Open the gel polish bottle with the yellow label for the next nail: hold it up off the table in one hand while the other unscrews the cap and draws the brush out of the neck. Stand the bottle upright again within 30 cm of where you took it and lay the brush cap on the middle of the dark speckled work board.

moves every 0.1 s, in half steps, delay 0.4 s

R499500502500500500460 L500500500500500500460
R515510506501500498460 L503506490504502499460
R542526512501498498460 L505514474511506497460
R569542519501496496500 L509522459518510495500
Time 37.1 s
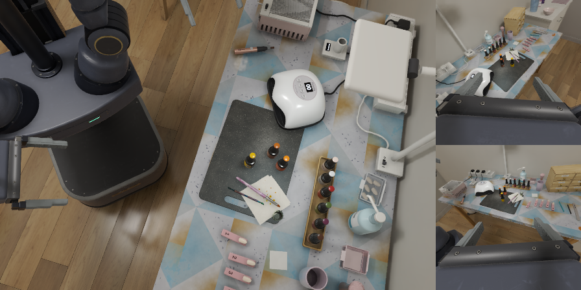C571 R430679297585552513514502401110e328612334 L507675394537556425407514465110e424609403

R583550523500496494461 L511528451521514493500
R589554525500496494500 L513530447522514494460
R591556525500496494500 L513530447522514494462
R591556525500496494500 L512530449522516496500
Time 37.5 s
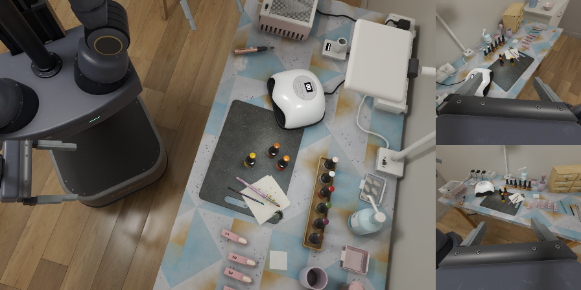C571 R438683299585550515516503401083e335612329 L508678389535560428406519470097e423609404

R588556527500496494500 L512530449520516495500
R588558527502496494500 L512530449520516495500
R586556526502496494500e596542467 L512528449520516495500
R588558527500496494500e599546473 L512528449522516496500
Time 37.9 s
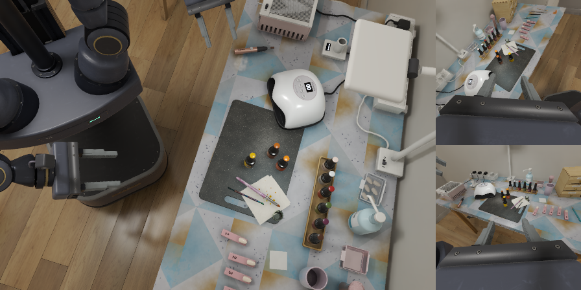C571 R457695304587547518519502402058e353615318 L511684378530570435405526484045e424609405

R586556526500496494500e595552481 L511528451519518497500
R587560524500496494500e594558484 L510526451519518497500
R584560525500496492500 L510526451519518497500
R584562525500496492500 L510526449519518497500
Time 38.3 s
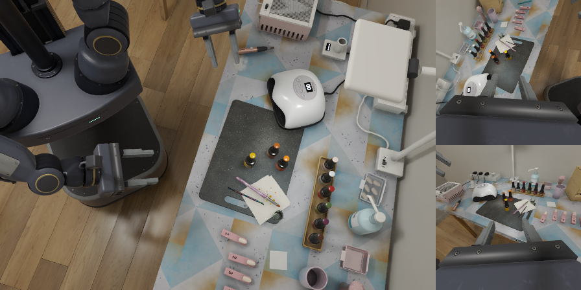C571 R476707310587544521522502403058e373624311 L514691367525578443405530500045e430609407

R584562525500496494500 L512528449519518499500
R582564525500496494500 L511528451519518499500
R578564524500498494500 L510528451518520501500
R575568523500498494500 L507526452516520500500
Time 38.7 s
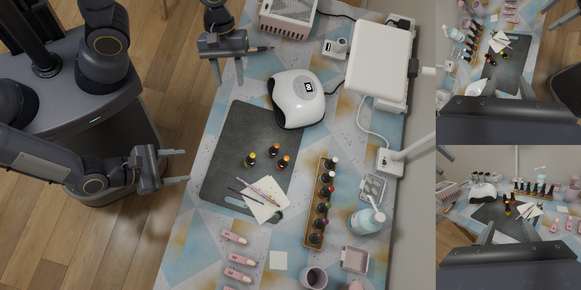C571 R494721314589540524525501403058e392637308 L516697357519586452406531517045e440609408

R571566522500496494500 L508524457515518500500
R555558517502496494500 L506518464513516499500
R538544513e536560512 L504514470510512501500
R519526505501500496500 L503508482506506500500
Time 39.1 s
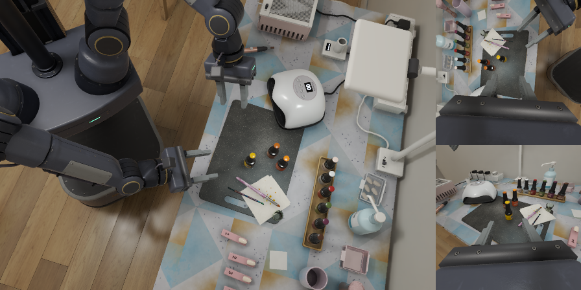C571 R510735319589536526528500404058e407654308 L519703346513591462410527533045e456611410

R507510504499500498500
hold
L498498501
hold
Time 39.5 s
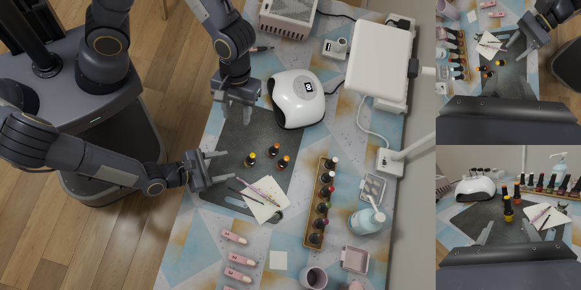C571 R520745322590534528530501405058e415666310 L521707340510594468413524543045e468615411

hold
hold
R496496501 L495496503
hold
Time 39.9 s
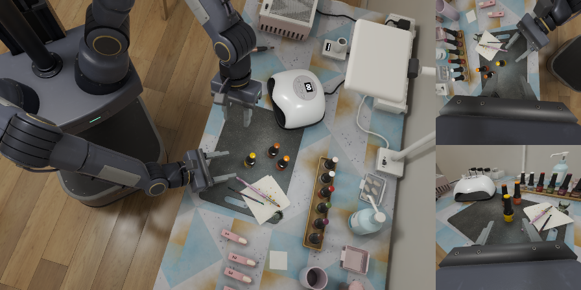C571 R520745322590534528530500404058e415667310 L521707340510594468413524543045e468616411

L496498501
hold
hold
R523512508 L498498501504544485500
R548526515 L498498501510588470500
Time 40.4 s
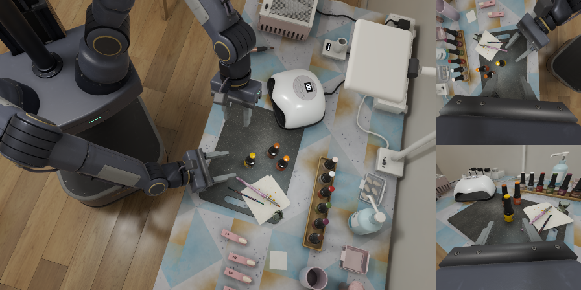C571 R520745322590534528530500404058e415667310 L521706340510594468413524543045e468615411

R561530521 L498498501513608462500
R555520517 L498498501513610462500
R542508514 L498496501511610461500e508504508
R528502510501500498460 L498496501511610461500
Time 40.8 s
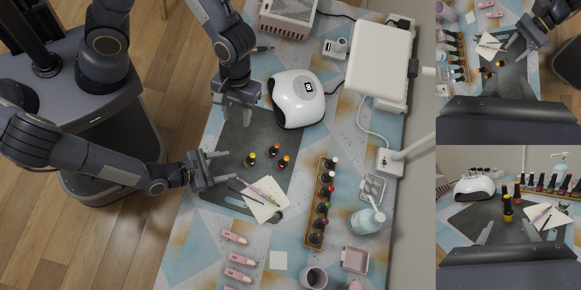C571 R523747323590534528530500405058e418671312 L520707340510594468425528559045e468616411

R519500507500500500460 L498498501512608464500
R513500504500500500460 L496498499513608462500
L498498501511608461500
R499498502500500500460 L498498501511612461500
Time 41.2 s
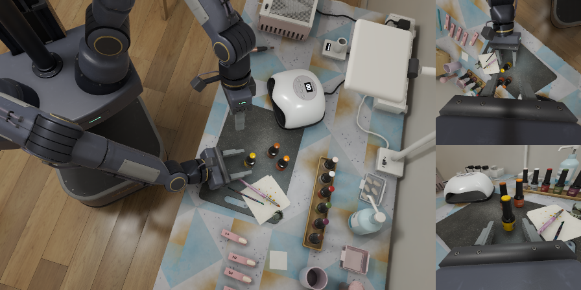C571 R534751326590534528530500405058e422680317 L521706340510594467498533594045e469616412

R498496501500500500466 L498498501513608462500
L498498501513610462500e511508511
L498498501513610462500
R498496501 L498498501511608461500
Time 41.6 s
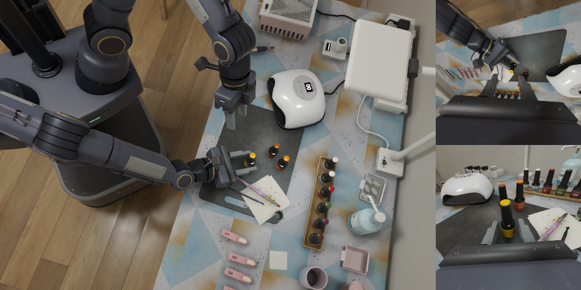C571 R536751327590534528530500405029e423682318 L521707340510594467571516568045e469616413

R496484501 L496498501511612461500e513510514
R493470502497500497500 L496498501513608462500
R488452505485496496500 L498496501513608462500e523518523
R481438509473494493500e491434510 L498498501511610461500
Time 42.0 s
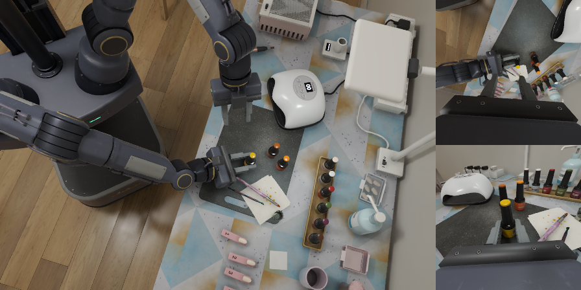C571 R536751327590534528530500405027e423682318 L521706340510594468599489497045e471617415

R469434514467492491500 L497498503510608463500
R460442518465492490500 L497498503511610461500
R458456515471494492500 L498498501513610462500
R463470513477494494500 L498498501512600466500
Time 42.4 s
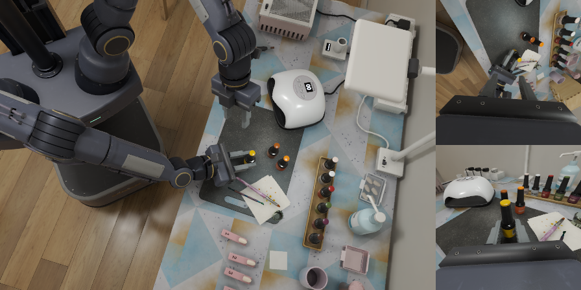C571 R535744328590534527531493405027e421673319 L520706340510594468562469428045e475621419

R475484508487496496500 L498498499506566477500
L498498499501528490500
hold
L496498501500500500500
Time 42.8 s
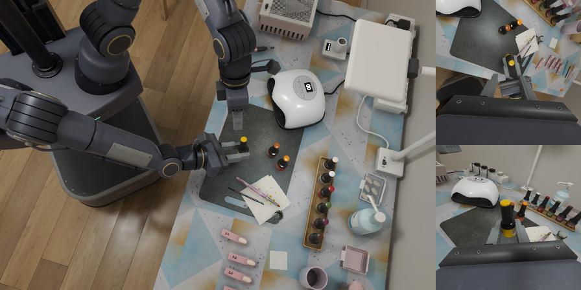C571 R528734331591534524535471411027e417659321 L520706340509594468485469406045e482627425

L498502499
L500524492501508496500
L505550481502516492500
L506564477504520493500
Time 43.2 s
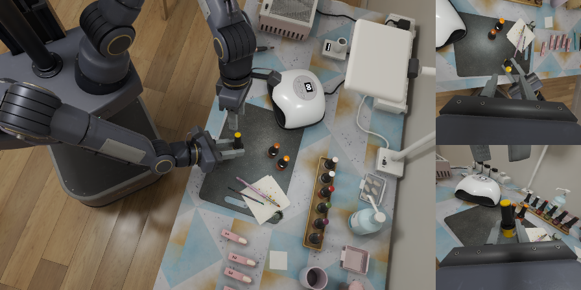C571 R526733331591534524535467413027e417657322 L521706340509594467464473411045e483628427

L504560478504520493500
L502546484502516494500
L501532490501512496500
L500522494501508496500
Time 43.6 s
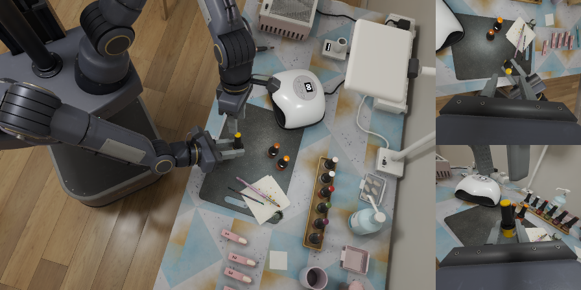C571 R526733331591534524535467413027e417657322 L522714337510594468457475413045e490633424

L499516496
L499506498
hold
hold
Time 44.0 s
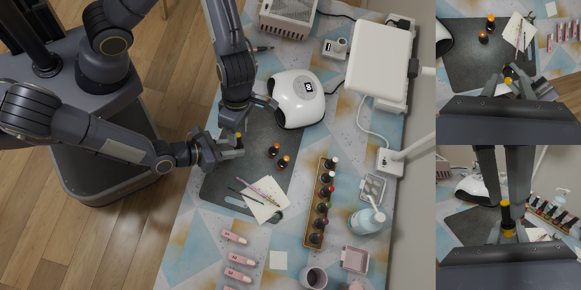C571 R526733331591534524535467413027e417657322 L522723334509594469447478418045e496638421

L498498501500500500460
L498498501500500500460
L498498501500500500460
hold
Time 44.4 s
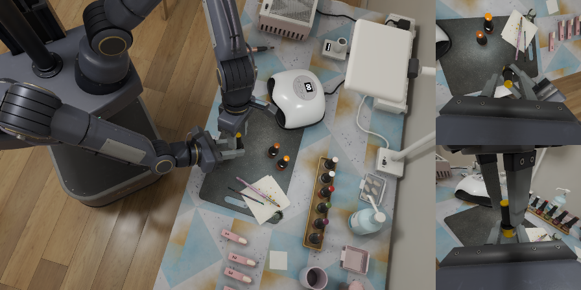C571 R526733331591534524535467413027e417657322 L523725333510594469446479419045e497639421

L498498501500500500460
hold
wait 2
L498498499499494502500
L498496499496458513500
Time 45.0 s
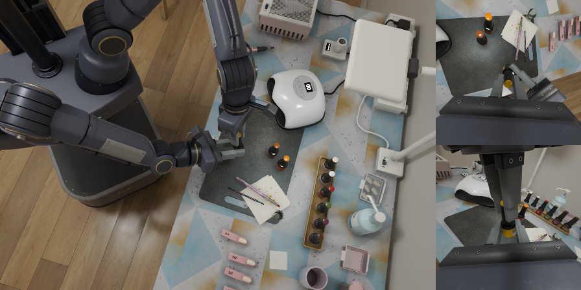C571 R526733331591534524535467413027e417657322 L523725333510594469446479419018e497639421

L498496499491416526500
L498496501488392534500e482474483
L499498502488388536500
L499498502488390536500
L498496501488390536500
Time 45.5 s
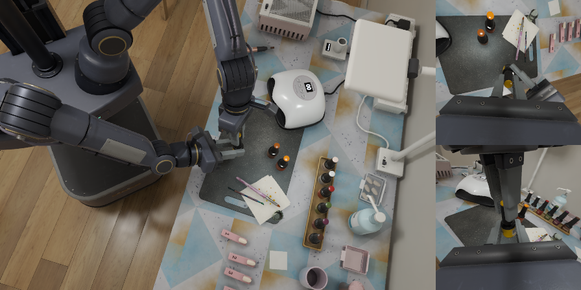C571 R526733331591534525536467413027e417657321 L523725333509595469463474411018e495636419

L498496501490390537500
L498498501490390537500
L498498501490390537500
L497496503490390537500
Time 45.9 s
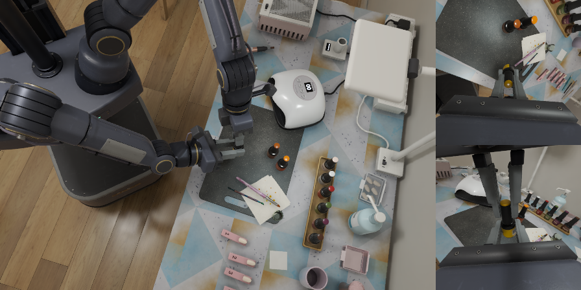C571 R526733331591534524535467413027e417657322 L523725333509594468543467416018e491631415

L497496503490392537500e489490487
L497498503490392537500
L497498503490390537500
L498498501490390537500
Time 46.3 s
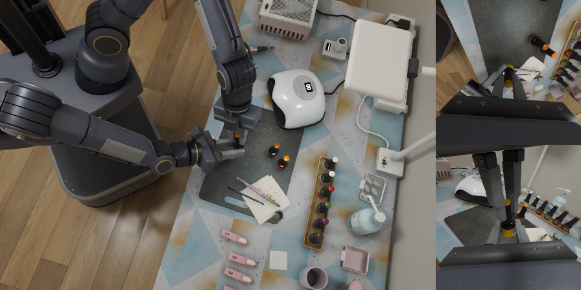C571 R526733331591534524536467413027e417657322 L523725333509594468596483477018e487626411

L496498501489392539500
L495498503489392539500
L495496503490392537500
L495496503489390539500
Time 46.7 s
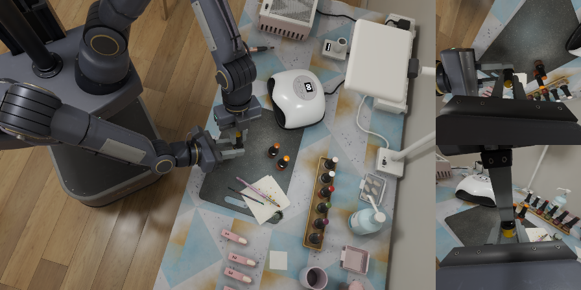C571 R526733331591534524536467413027e417657322 L523724333510594468590506543018e485625408

L496498501489392539500e496496491
L496498501489392539500
L496498501489390539500
L496496501488390536500
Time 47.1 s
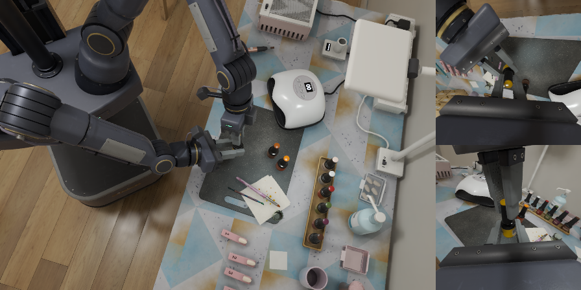C571 R526733331591534524536467413027e417657322 L523724333510594468520530593018e482622404

L496496501487390538500
L496496501487392538500
L498498501489390539500
L498496501488392536500e498498493
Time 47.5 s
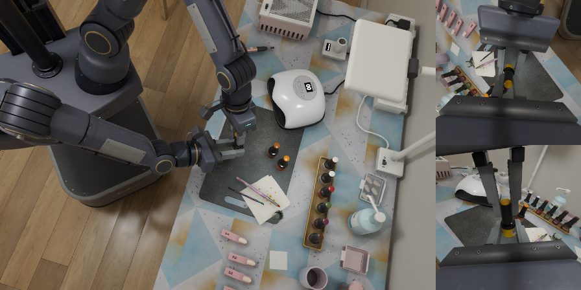C571 R526733331591534524535467412027e417657322 L523724333510594468441532574018e480620402

L498496501488390536500
L498496501488396534516
L498498499494434523500
L498498499497472510500
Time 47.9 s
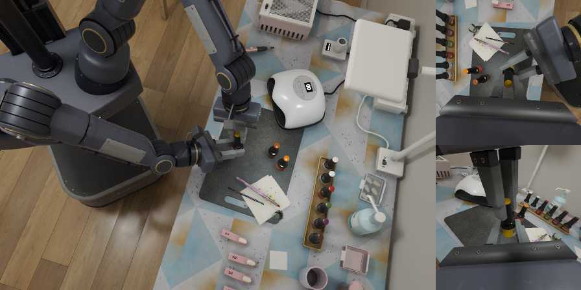C571 R526733331591534524535467412027e417657322 L523724333510594468401513508018e478619400

L498498501
L498496501
hold
hold
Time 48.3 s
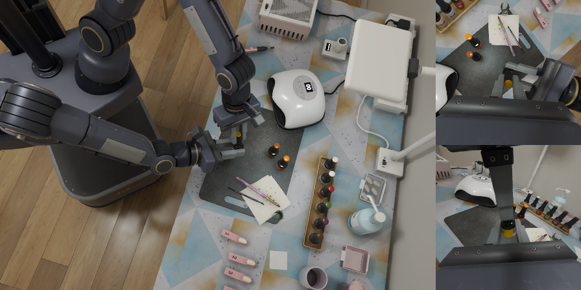C571 R526733331591534524535467412027e417657322 L523724333510594469413493451018e478619399

hold
L498498501500544485500
L498498499502588469500
L499498502504608462500
L498498499505608460500
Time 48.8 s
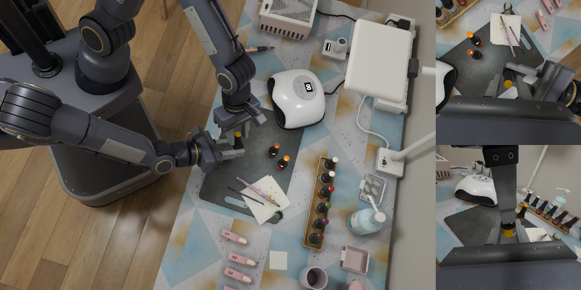C571 R526733331591534524535467413027e417657322 L523724333510594469413493451034e478619399

L498498499504608457500
L496498499504608457500e513510522
L498496501504608455500
L498498501504606455500
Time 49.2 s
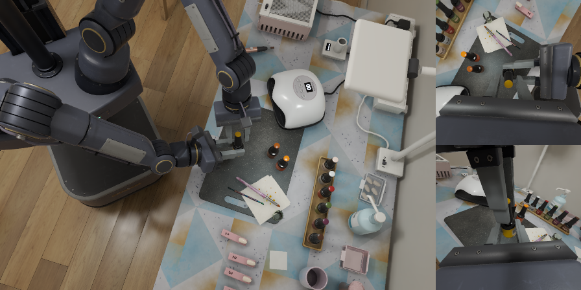C571 R526733331591534524535467413027e417657322 L523724333509593465401513507034e479620402

L496496501503606453500
L496498501503604451500
L498498501504604449500
L498498499504604447500e515514527
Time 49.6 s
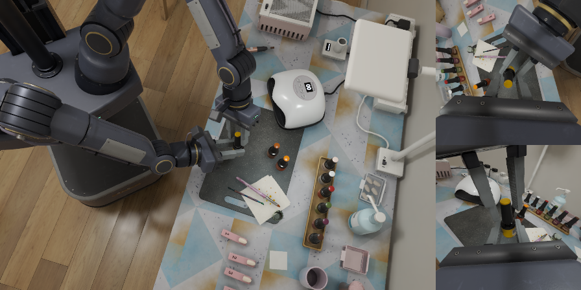C571 R526733331591534524535467413027e417657322 L523724333509591460442538572034e481621406

L498496499504604447500
L498496501503606445500
L498496501503602445500
L498498501503602443500
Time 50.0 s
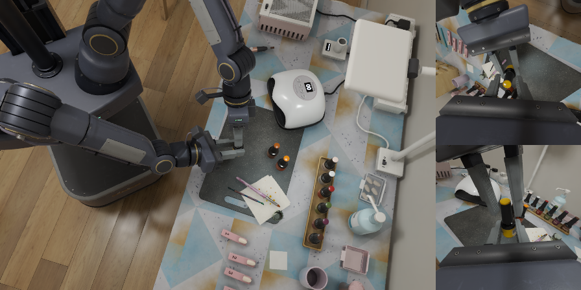C571 R526733331591534524535467413027e417657322 L523724333509589455519543588034e482623410

L498498499502602440500
L498498499501594444500e522530541
L498498501502560463500
hold
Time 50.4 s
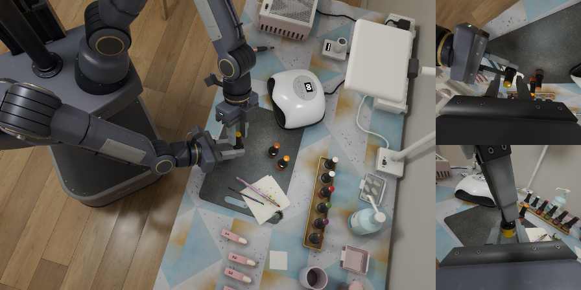C571 R526733331591534524535467413027e417657322 L523723333508587451585519548034e485626417

hold
L498498501500500500466
L498498501
hold
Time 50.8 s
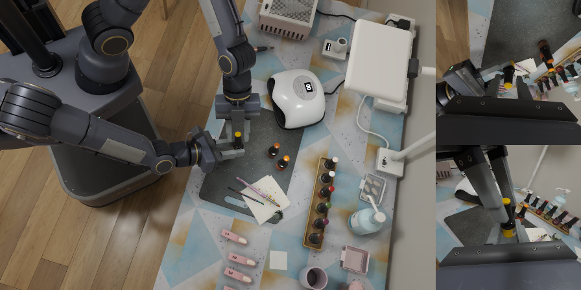C571 R526733331591534524535467413027e417657322 L523723333508585447599489497034e488630422

hold
hold
hold
L498498499499492502500
L498498499496458513500
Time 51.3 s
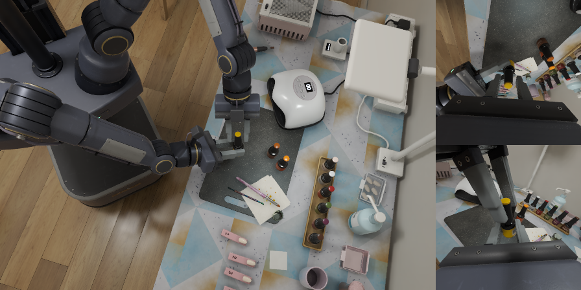C571 R526733331591534524535467413027e417657322 L523723333508585448599488496020e488630422

L499496502491420526500
L499496502490406530500
L499496502490410530500
L499496502490414528500
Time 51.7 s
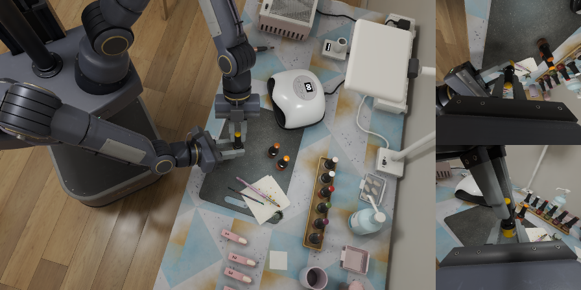C571 R526733331591534524535467412027e417657322 L523724333509585448600490502017e486628420

L501498502492416529500
L499498502493420527500
L499498504491418526500e491494473
L497498503490414528500
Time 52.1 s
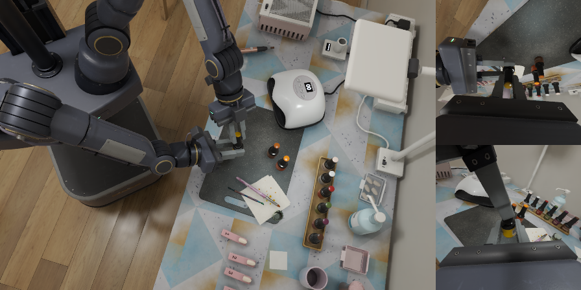C571 R526733331591534524535467412027e417657322 L523723333524585452579512561017e477620409

L499498504490408530500
L499498502491402533500
L497498503488396534500
L497500503488392536500
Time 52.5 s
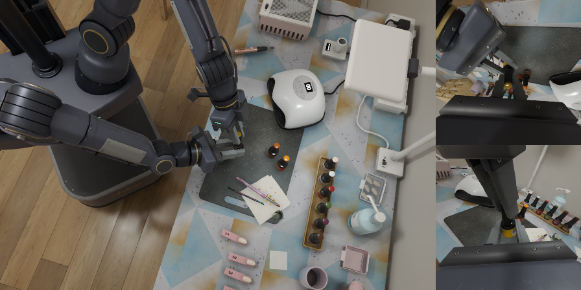C571 R526733331591534524535467413027e417657322 L523723334531588463530528591017e475618403

L497500503488392536500
L497498503490392537500
L495498503490394535500
L495498503488394534500e519512484
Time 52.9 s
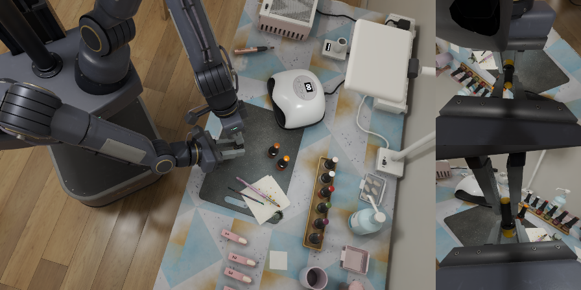C571 R526733331591534524535467413027e417657322 L523723334530593479456533584017e476618397

L495498503488394534500
L495500503488394536500
L495498503491408531500
L495494503495442519500
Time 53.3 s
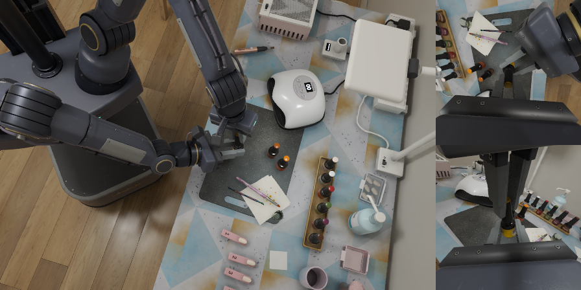C571 R526733331591534524535467413027e417657322 L523723334516598490405518525017e479620393

L495490503497472510500
hold
hold
hold
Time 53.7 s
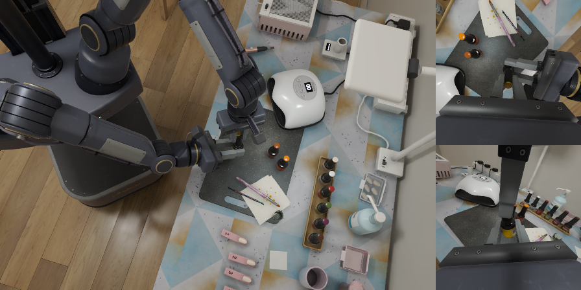C571 R526733331591534524536467413027e417657322 L522723334501599488407496462017e481621392

hold
hold
R498500499 L496486507
R498506499 L495472511
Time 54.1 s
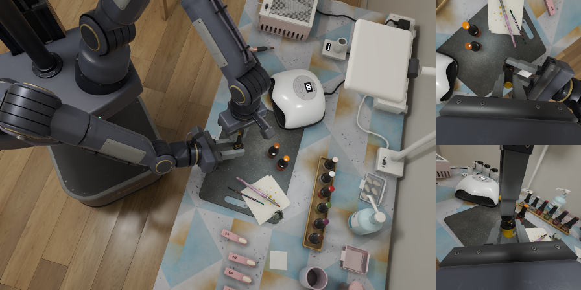C571 R526733331591534524535467413027e417657322 L522722335498599487413492451017e480621392

R499510498 L492458514
R499514496 L494454515499500498500
R493518494506496502500 L504466514489504495500
R487522496511492505500 L514488510479508492500
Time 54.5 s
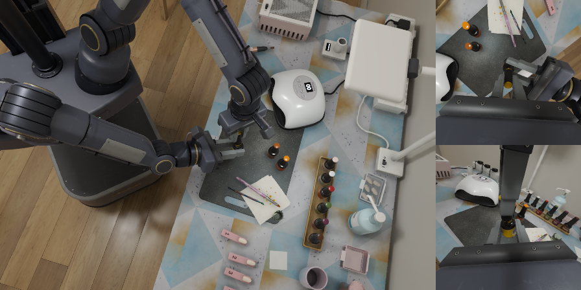C571 R526733331591534524535467413027e417658322 L522721335498599487413492451017e479620393

R481522495519490507500 L519512505470510490500
R476520497523488508500 L518526501464510486500
R473522499525486509500 L519536499463510484500
R475526499524486511500 L517540499465510484500
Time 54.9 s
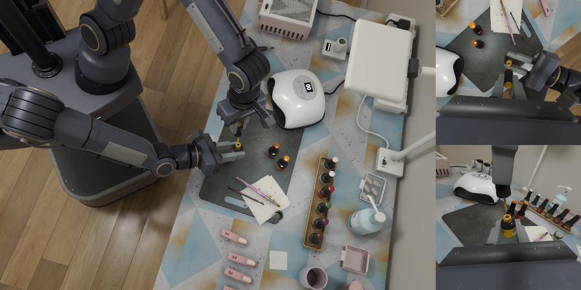C571 R525737330590534526537469412027e417661319 L522714338500598482412492453017e475617399

R480526499522486510500 L515540498465510484500
R482528499523488508500 L513542497464512486500
R487526501515492506500 L511542499464512486500
R492526500 L511544499465512484500e564554555
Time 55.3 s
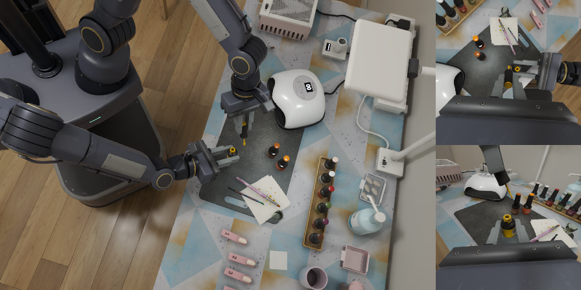C571 R521742329585534539546486412027e416666313 L527720338507591459408490462017e476618402

R495518503 L511542499465510484500e569568571
R495514503 L510542501463510484500
R498508501 L508542500463510484500
R498508499 L506542500463512484500
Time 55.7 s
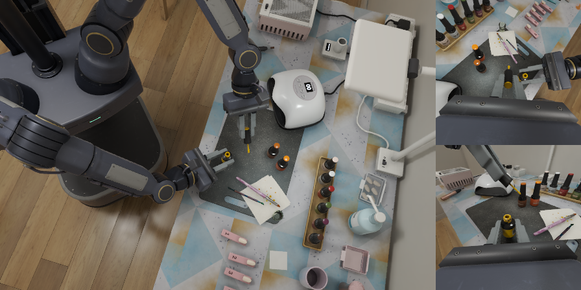C571 R518748329580534550553500415027e417672311 L530729337511577437405490472017e486625409

L504542499465512484500
R496500499502500499535 L504542499467510485500
L500538500476506489500
R498498499500500500500 L500534500487504494500
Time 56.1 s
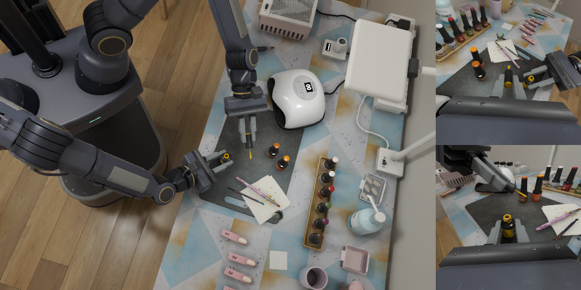C571 R518751329580534550553500415027e418674311 L532738337513558419402495481017e500645426

L498520499495502496500
hold
R498498501
hold
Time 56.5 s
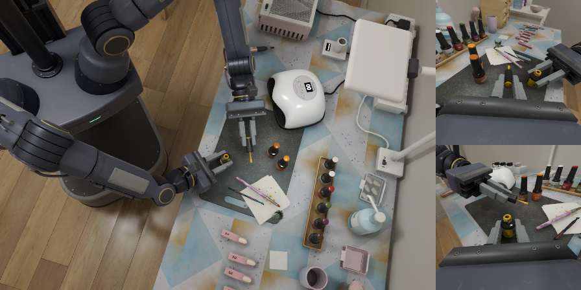C571 R518751329580533550553500415027e418675310 L533747337512539409401500487017e506664435

hold
hold
hold
hold
